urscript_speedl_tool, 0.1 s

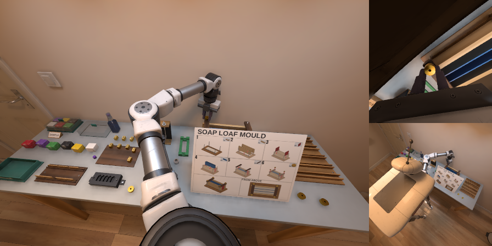R 130 492 573, 0 100 0, 86 0 -50, 24. Base. Camera 1487, 0 68 73, 100 0 0

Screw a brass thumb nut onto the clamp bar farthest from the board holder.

speedl(in_tool([-0.005, 0.003, -0.010, -0.06, 0.04, 0.04]), a=5)
rq_move(165)
set_base([0.001, -0.001, -0.01])
